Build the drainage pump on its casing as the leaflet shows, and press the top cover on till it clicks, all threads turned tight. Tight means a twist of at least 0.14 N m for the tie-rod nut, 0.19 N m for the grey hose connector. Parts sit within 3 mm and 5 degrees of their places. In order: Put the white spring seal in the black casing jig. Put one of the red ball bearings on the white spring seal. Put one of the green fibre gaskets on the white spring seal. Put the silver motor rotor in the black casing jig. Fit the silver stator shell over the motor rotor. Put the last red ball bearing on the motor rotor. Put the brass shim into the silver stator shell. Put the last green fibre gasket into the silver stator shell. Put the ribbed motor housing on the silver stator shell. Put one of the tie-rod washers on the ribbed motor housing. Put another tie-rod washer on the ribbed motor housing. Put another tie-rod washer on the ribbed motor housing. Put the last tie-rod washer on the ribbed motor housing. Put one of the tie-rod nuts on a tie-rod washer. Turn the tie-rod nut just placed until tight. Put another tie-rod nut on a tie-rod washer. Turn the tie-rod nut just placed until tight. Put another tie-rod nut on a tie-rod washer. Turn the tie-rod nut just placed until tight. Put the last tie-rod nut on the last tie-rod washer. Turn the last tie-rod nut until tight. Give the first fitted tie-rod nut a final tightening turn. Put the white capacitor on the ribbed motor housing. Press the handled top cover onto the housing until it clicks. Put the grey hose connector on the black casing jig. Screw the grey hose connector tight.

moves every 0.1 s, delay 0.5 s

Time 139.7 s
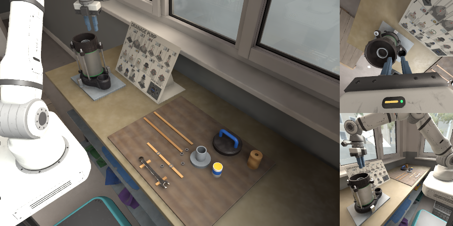C543 R409628529500600501598500482025e402546439

R533522448499508499500
R532523448499508500500
R532524447499508500500
R532525448499508500500
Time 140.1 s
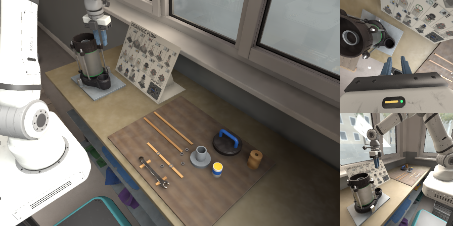C543 R425637502499600501595501469025e408533420

R532526448500508499500
R532526449500508499500
R532526448499508500500
R532527449499508500500
